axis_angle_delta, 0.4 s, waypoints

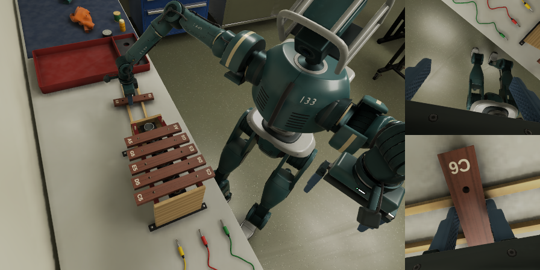R 232 -649 26, 0 0 -100, -50 -87 1, 38. L 401 249 523, 0 0 -100, 0 -100 0, 110. Base. Camera 776 146 1029, -50 -32 -80, -65 76 10

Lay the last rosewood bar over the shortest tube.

right position: 0.0 0.0 0.6; gripper: 2.8
base: 0.0 0.0 0.0
